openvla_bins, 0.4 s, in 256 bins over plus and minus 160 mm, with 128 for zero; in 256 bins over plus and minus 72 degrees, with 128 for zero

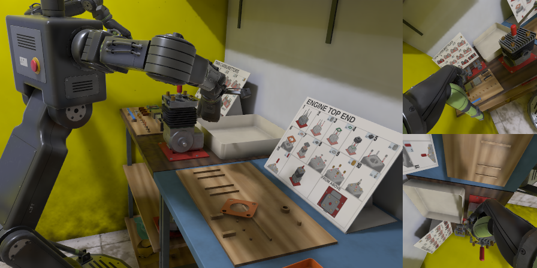R 54 -94 1186, 15 -24 96, -18 95 26, 0, tips 16 43 123, 17 53 124, 7 45 63, -10 43 55, -22 42 51. L -329 -335 1430, -5 93 35, -93 8 -35, 72, tips 15 12 123, 15 -105 124, 6 -44 75, -10 -40 66, -21 -39 60. Base. Camera 559, 4 -94 -35

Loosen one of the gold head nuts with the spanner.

146 124 143 129 99 117 0 128 128 128 128 128 128 128 128 128 128 128 128 128 128 128 127 128 127 128 128 128 190 128 128 128 128 128 128 128 128 128 128 128 128 128 128 128 128 128 128
